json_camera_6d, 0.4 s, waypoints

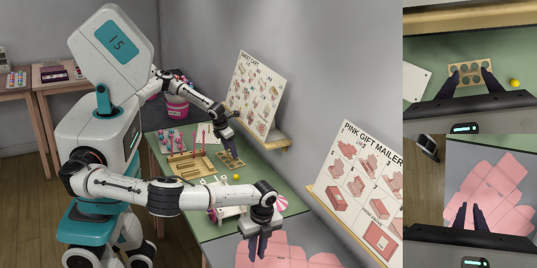R 176 390 1185, -1 85 52, 93 -18 31, 20. L 143 85 1798, 30 73 62, 44 47 -77, 68. Base. Camera 1054, 1 -85 -52
{"right": {"position": [0.176, 0.390, 1.185], "rotation": [-0.360, -0.489, 0.794, 0.933, -0.183, 0.311], "gripper": 0.020}, "left": {"position": [0.143, 0.085, 1.798], "rotation": [0.847, -0.499, 0.182, 0.441, 0.468, -0.766], "gripper": 0.068}, "base": [0.000, 0.000, 0.000]}

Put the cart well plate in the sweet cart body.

{"right": {"position": [0.176, 0.390, 1.185], "rotation": [-0.360, -0.489, 0.794, 0.933, -0.183, 0.311], "gripper": 0.020}, "left": {"position": [0.142, 0.105, 1.812], "rotation": [0.852, -0.493, 0.176, 0.432, 0.472, -0.768], "gripper": 0.068}, "base": [0.000, 0.000, 0.000]}
